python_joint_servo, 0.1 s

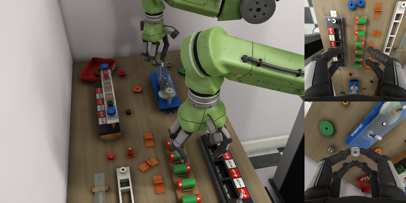R joints 17 -5 21 88 133 131 69, 438 -308 87, 0 0 -100, 68 73 0, 17, tips 18 -16 146, 18 17 146, -18 4 145, -18 -6 145. L joints -5 -22 50 82 125 142 -50, 426 165 150, 0 0 -100, 100 0 0, 55, tips 18 36 146, 18 -36 146, -18 -36 147, -18 36 146. Torso joints 834. Base. Camera 587 585 683, -11 -74 -66, -98 17 -3
right.servo_j([0.299, -0.084, 0.368, 1.528, 2.315, 2.279, 1.197])
right.gripper.move(0.017)
right.move_thumb(0.018, -0.016, 0.146)
right.move_index(0.018, 0.017, 0.146)
right.move_middle(-0.018, 0.004, 0.145)
right.move_ring(-0.018, -0.006, 0.145)
left.servo_j([-0.095, -0.389, 0.879, 1.425, 2.177, 2.472, -0.870])
left.gripper.move(0.055)
left.move_thumb(0.018, 0.036, 0.146)
left.move_index(0.018, -0.036, 0.146)
left.move_middle(-0.018, -0.036, 0.147)
left.move_ring(-0.018, 0.036, 0.146)
torso.move(0.834)
base.move(0.000, 0.000, 0.000)

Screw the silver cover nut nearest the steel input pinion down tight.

right.servo_j([0.299, -0.084, 0.369, 1.528, 2.313, 2.283, 1.197])
right.gripper.move(0.002)
right.move_thumb(0.018, -0.008, 0.142)
right.move_index(0.018, 0.005, 0.141)
right.move_middle(-0.018, -0.008, 0.139)
right.move_ring(-0.018, 0.006, 0.139)
left.gripper.move(0.056)
left.move_thumb(0.018, 0.035, 0.146)
